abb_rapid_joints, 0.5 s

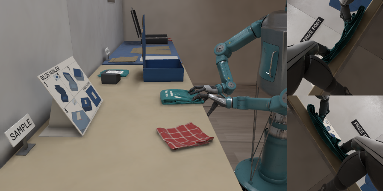R joints 63 21 -125 91 -44 -84 113, 501 -70 -24, 78 1 -63, 59 35 73, 96, tips 15 -12 123, 21 106 124, 4 107 125. L joints 24 27 -70 92 -72 -52 92, 497 81 -26, 77 1 -63, -60 34 -73, 96, tips 15 12 123, 22 -109 123, 4 -107 125. Torso joints 296. Base. Camera 727 1346 503, 6 -94 -34, -100 -6 -2
T_ROB_R: MoveAbsJ [63.4,20.9,-125.5,91.3,-44.4,-84.2,113.4], vmax, fine, tool0;
T_ROB_R: g_MoveTo 96.0;
T_ROB_R: Set_thumb [14.9,-11.7,122.8];
T_ROB_R: Set_index [20.6,105.9,124.0];
T_ROB_R: Set_middle [4.2,106.7,125.3];
T_ROB_L: MoveAbsJ [24.2,27.2,-69.8,92.3,-72.3,-51.7,92.3], vmax, fine, tool0;
T_ROB_L: g_MoveTo 96.0;
T_ROB_L: Set_thumb [14.8,11.8,123.1];
T_ROB_L: Set_index [21.6,-108.6,123.1];
T_ROB_L: Set_middle [4.0,-107.0,124.9];
Set_torso [295.7];
Set_base [0.0,0.0,0.0];

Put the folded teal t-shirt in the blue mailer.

T_ROB_R: MoveAbsJ [61.3,20.5,-126.2,90.7,-47.5,-87.3,113.3], vmax, fine, tool0;
T_ROB_R: Set_thumb [14.9,-11.3,123.1];
T_ROB_R: Set_index [22.1,104.9,124.0];
T_ROB_R: Set_middle [4.2,106.4,125.4];
T_ROB_L: MoveAbsJ [22.7,27.1,-71.0,91.5,-77.5,-53.7,95.2], vmax, fine, tool0;
T_ROB_L: Set_thumb [14.9,11.2,123.2];
T_ROB_L: Set_index [21.9,-102.4,124.9];
T_ROB_L: Set_middle [3.9,-106.0,125.9];
Set_base [0.0,0.1,0.0];
